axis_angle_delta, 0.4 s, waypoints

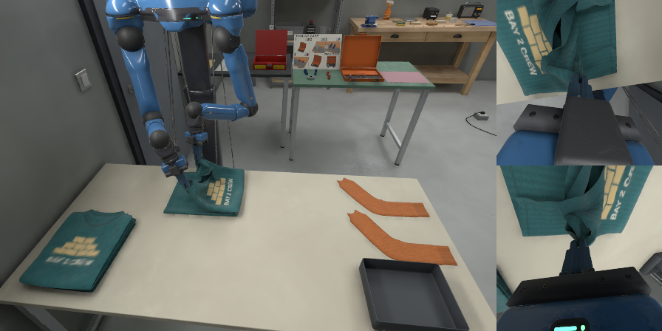R 476 81 140, 10 34 -94, -34 89 29, 4. L 280 77 141, 24 0 -97, -34 -94 -8, 5. Base. Camera 1285 474 907, -78 -12 -62, -13 99 -3

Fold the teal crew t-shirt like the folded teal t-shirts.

right position: 0.0 2.9 0.1; rotation: 0.93 -0.33 0.19 0.1; gripper: 0.6
left position: 0.0 2.9 0.0; rotation: 0.84 -0.55 0.00 0.1; gripper: 0.6
base: 0.0 -2.7 0.1
